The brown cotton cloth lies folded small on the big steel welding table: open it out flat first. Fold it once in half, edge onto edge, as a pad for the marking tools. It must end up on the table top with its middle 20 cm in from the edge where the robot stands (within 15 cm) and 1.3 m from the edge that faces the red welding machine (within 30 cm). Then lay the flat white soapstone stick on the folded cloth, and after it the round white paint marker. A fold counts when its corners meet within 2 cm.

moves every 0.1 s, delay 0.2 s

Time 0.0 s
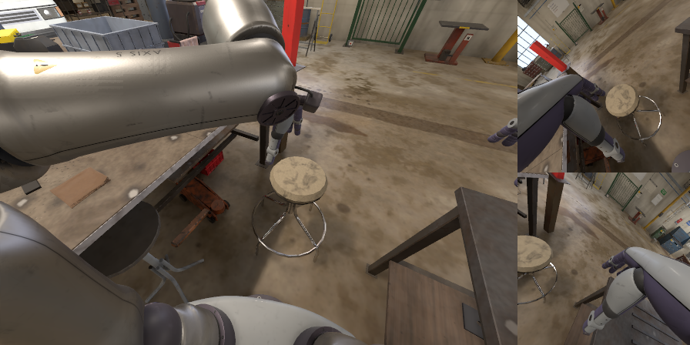C548 R613556309499600500550501587105t516488636i528615637m506616638r482616634 L514567334500600500450500413106t517512636i528385637m506384638r482384634

hold
Lm500501500
Lm500519500r501510502
Lm500542495r504541499
Lm500564476r506569479
Li500501500m500559461r505568459
Lr503541464
Lm500513482
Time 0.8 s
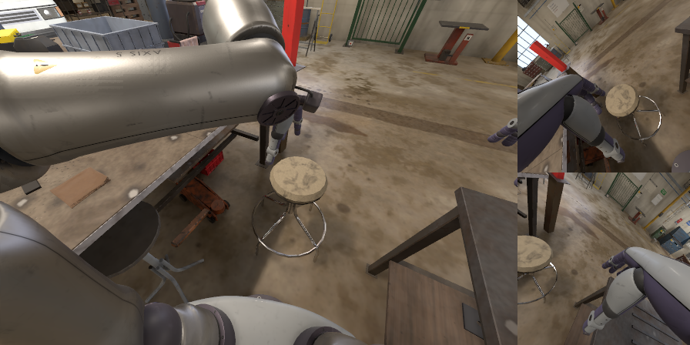C548 R613556309499600500550501587105t516488636i528615637m505616638r482616634 L514567334500600500450500413083t516512636i528385637m506440625r487441625

Lr500505490
Li500501500r500503491
L490501501500498500500t500494501i499509501
L474503502500495500500t500489501i499514501
L460505503500493500500t500488501i499514501
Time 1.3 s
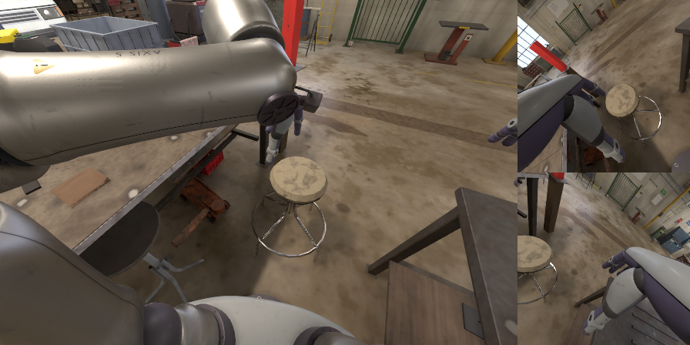C548 R613556309499600500550501587105t516488636i528615637m506616638r482616634 L514567334500600500450500413070t517512636i528387637m506463599r489469590

L453506503500491499500t500488500i499512498
L449507503500491499500t500490498i499511490
L448507504500490500500t500490493i499511482
L448507504500490501500t500489484i499512478
L448506504500490500500t500487481i499511485
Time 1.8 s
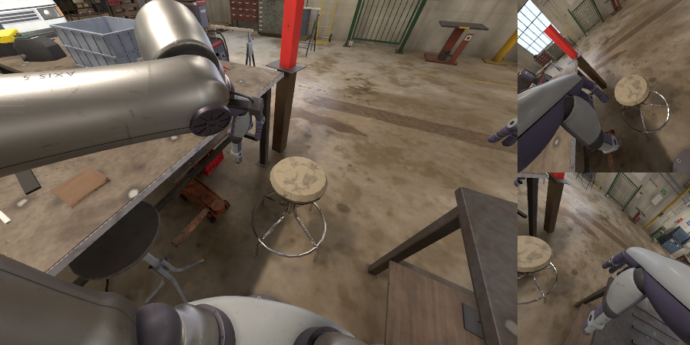C548 R613556309499600500550501587105t516488636i528615637m505616638r482616634 L491570336502600500463501407041t517493636i526409633m505463599r489469588

L448506504500491500500t500489485i499511493
L449507503500491500500t500490491i499509498
L448507503500490500500t500490495i499511499
L448507504500490501500t500489498i500505500
L448507504500490501500i500505500
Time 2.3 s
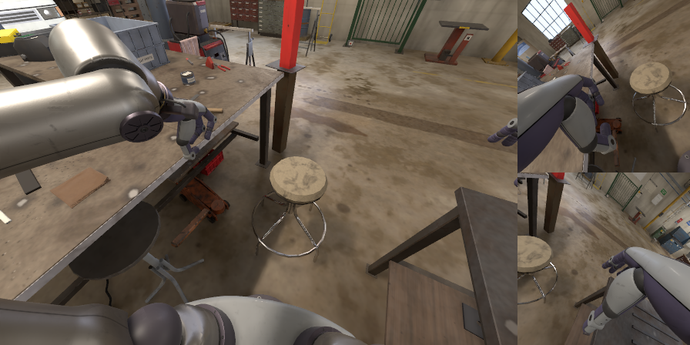C548 R613556309499600500550501587105t516488636i528615637m505616638r482616634 L462574338503600500481501402013t517475614i525427614m505463599r489469588

L449507504500490500500t500498500
L448507504500490500500t500500499
L448507504500490501500t500499499
L447508503500490501500t500501500
L449509502500491500500t500498499i499504498m500501497r500501498
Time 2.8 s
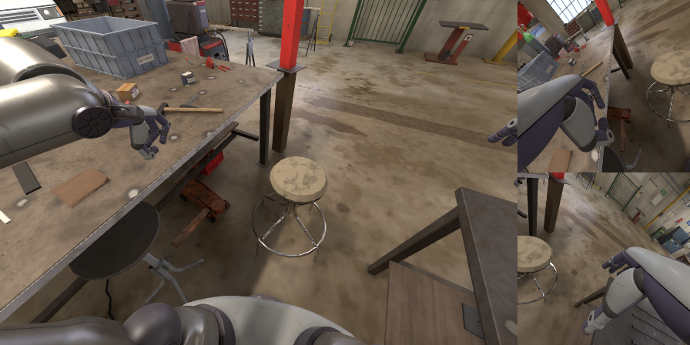C548 R613556309499600500550501587105t516488636i528615637m505616638r482616634 L434578340504600500499500400002t517467613i525433614m506463599r489469588

L449511501500490500500t500498500i500501500m500500499r500500499
L449512500500490501500t500497499i500502499m500501499r500500499
L449514499500490500500t500499500i500498501m500500501r500499501
L449516498500489500500t500500501r500500501
L450518497499489500500r500500501
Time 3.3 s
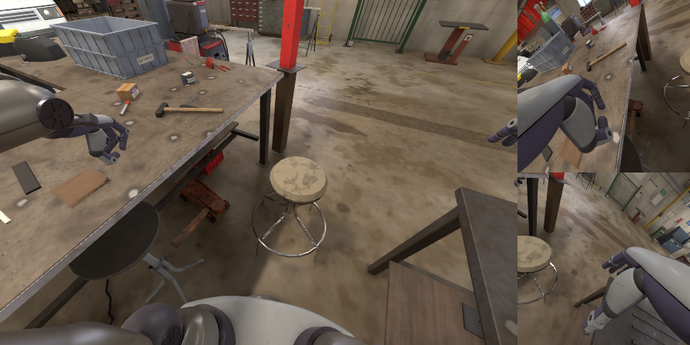C548 R613556309499600500550501587105t516488636i528615637m505616638r482616634 L407583340504600501517500401000t517464612i524435613m506464598r489470587

L451518496499489500500
L450520495499489499500
L451521494499489499500
L451522494499489500500
L453521494500489500500
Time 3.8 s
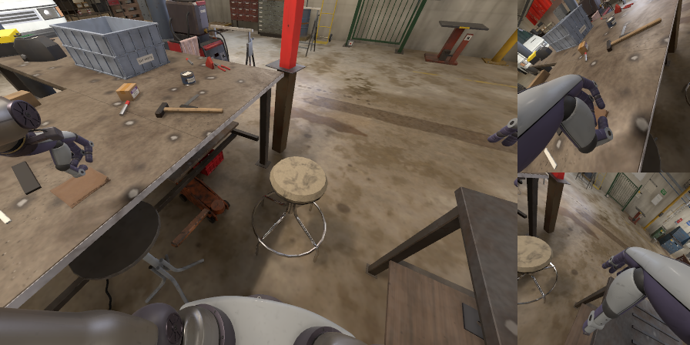C548 R613556309499600500550501587105t516488636i528615637m506616638r482616634 L380593338507600500537498407000t517464613i524434614m506464598r489469588

L455526494500489500500
L461533493501490501500
L472535493501492502500
L482533494502494502500
L490523497501496501500
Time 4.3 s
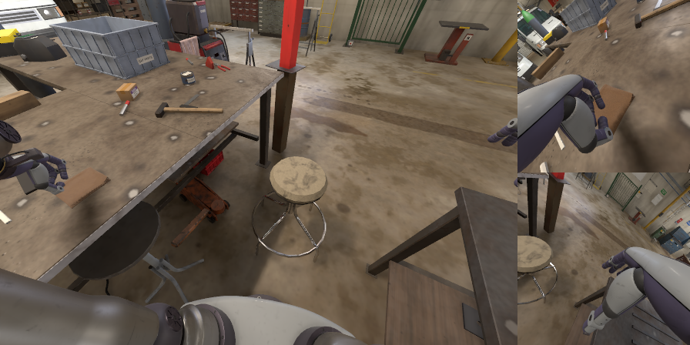C548 R613556309499600500550501587105t516488636i528615637m505616638r482616634 L357607334507600502554498416000t517464613i524434614m506464598r489469588

L496511498
L500502499500500501500
L500500500
hold
L499508501
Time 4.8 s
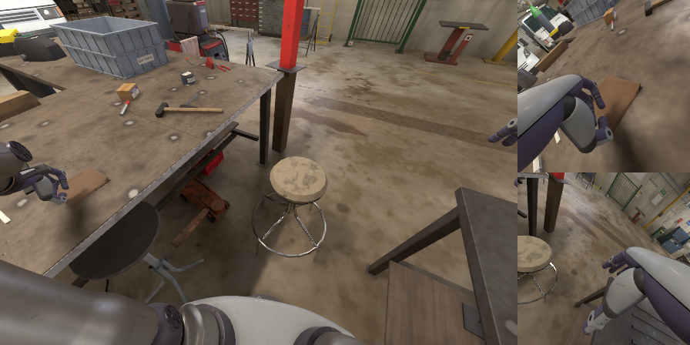C548 R613556309499600500550501587105t516488636i528615637m505616638r482616634 L354615332506600504558500418000t517464613i524434614m506464598r489469588

L498519500
L498523500
L498518500
L499513500
L500511499
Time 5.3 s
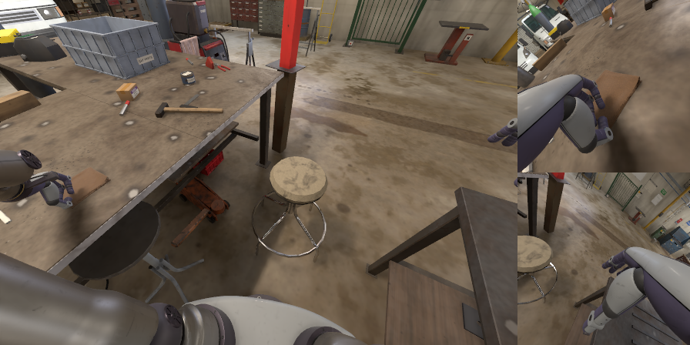C548 R613556309499600500550501587105t516488636i528615637m506616638r482616634 L353622333506600504558500418000t517464613i524434614m506464598r489469588

L500507499
hold
L500501500
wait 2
L504501499
L511501496500502499500
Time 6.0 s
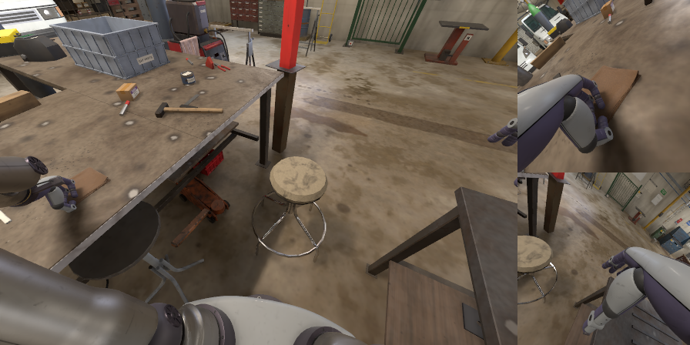C548 R613556309499600500550501587105t516488636i528615637m505616638r482616634 L353626332506600504558500418000t517464613i524434614m506464598r489469588

L518500494501504499500
L520500493501504499500t500501500
L521500493501504499500
L521501493500505499500
L522501493500505499500
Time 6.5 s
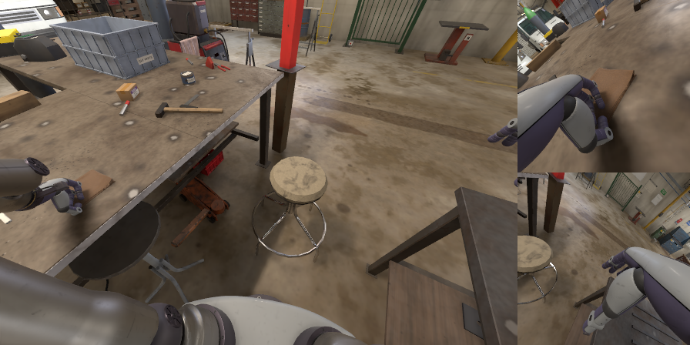C548 R613556309499600500550501587105t516488636i528615637m506616638r482616634 L360626330507600505554500416000t517464612i524434614m506464598r489469588

L522500493500504499500t500501501
L520500493501504499500
L517500495501504499500
L512501497
hold
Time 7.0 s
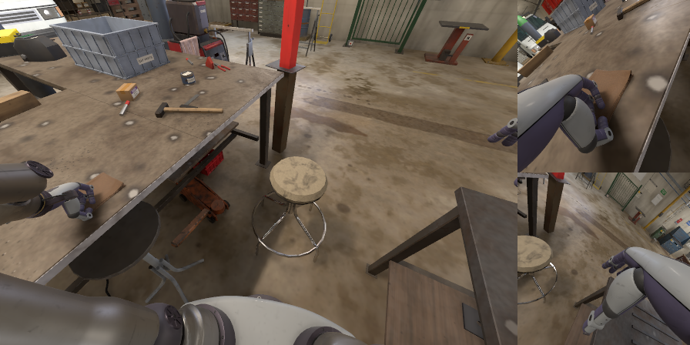C548 R613556309499600500550501587105t516488636i528615637m505616638r482616634 L371626326508600505546501411000t517464613i524434614m505464598r489469588

L501500500
hold
hold
L500501500
L500502500t500500501
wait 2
L500501501t500498501i500503500
Lt500496500i500505500
L500502502t500496500
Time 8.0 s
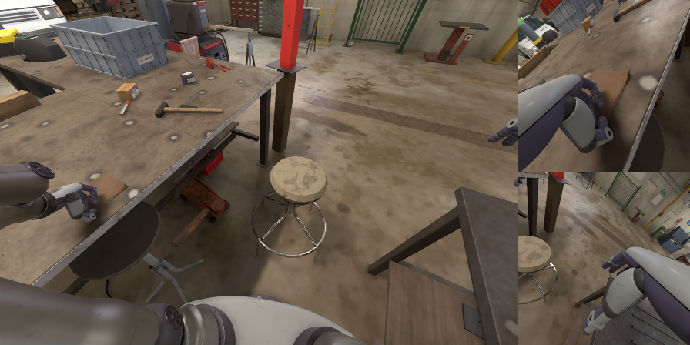C548 R613556309499600500550501587105t516488636i528615637m506616638r482616634 L373626325509599505545500411000t517464613i524434614m505464598r489469588

L499502502t500497500i500505500
L499501502i500504501
L500501502t500498501i500504501
L500501503t500498501i500505500
Lt500497501i499505500
